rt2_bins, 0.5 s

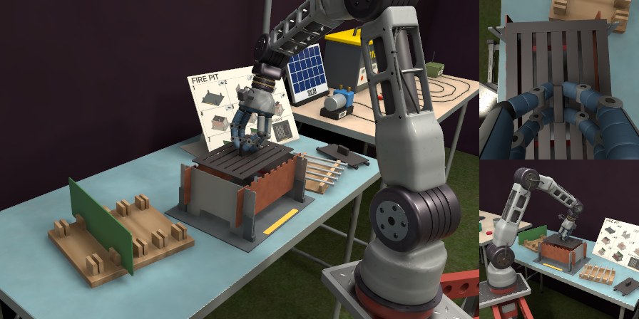R 457 -461 180, 32 19 -93, 49 -87 0, 5, tips 18 -11 146, 18 10 146, -18 10 146, -18 -11 146. Base. Camera 972 585 681, -39 -82 -42, -91 41 6

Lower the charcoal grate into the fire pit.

0 126 130 121 127 127 128 255 128 128 128 128 128 128 128 128 128 128 128 128 128 128 128
